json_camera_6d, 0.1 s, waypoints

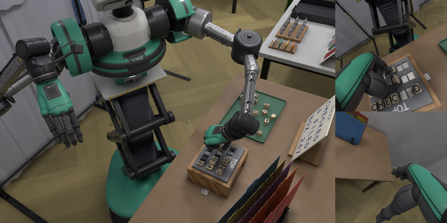R -262 38 822, 5 72 69, 48 59 -65, 96, tips 15 -12 123, 21 106 124, 4 106 125, -13 107 122, -28 104 102. L 183 122 1055, 23 64 74, 85 24 -47, 7, tips 15 -31 124, 16 -61 126, 7 -45 63, -10 -43 56, -22 -41 51. Base. Camera 954, -5 -71 -70
{"right": {"position": [-0.262, 0.038, 0.822], "rotation": [0.878, -0.363, 0.313, 0.477, 0.594, -0.648], "gripper": 0.096, "thumb": [0.015, -0.012, 0.123], "index": [0.021, 0.106, 0.124], "middle": [0.004, 0.106, 0.125], "ring": [-0.013, 0.107, 0.122], "little": [-0.028, 0.104, 0.102]}, "left": {"position": [0.183, 0.122, 1.055], "rotation": [0.478, -0.731, 0.487, 0.849, 0.242, -0.471], "gripper": 0.007, "thumb": [0.015, -0.031, 0.124], "index": [0.016, -0.061, 0.126], "middle": [0.007, -0.045, 0.063], "ring": [-0.010, -0.043, 0.056], "little": [-0.022, -0.041, 0.051]}, "base": [0.000, 0.000, 0.000]}

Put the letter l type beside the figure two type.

{"right": {"position": [-0.261, 0.038, 0.822], "rotation": [0.876, -0.366, 0.314, 0.480, 0.597, -0.643], "gripper": 0.096, "thumb": [0.015, -0.012, 0.123], "index": [0.021, 0.106, 0.124], "middle": [0.004, 0.106, 0.125], "ring": [-0.013, 0.107, 0.122], "little": [-0.028, 0.104, 0.102]}, "left": {"position": [0.183, 0.129, 1.062], "rotation": [0.478, -0.731, 0.487, 0.848, 0.242, -0.471], "gripper": 0.000, "thumb": [0.016, -0.045, 0.120], "index": [0.018, -0.047, 0.121], "middle": [0.007, -0.045, 0.063], "ring": [-0.010, -0.042, 0.057], "little": [-0.021, -0.040, 0.053]}, "base": [0.000, 0.000, 0.000]}
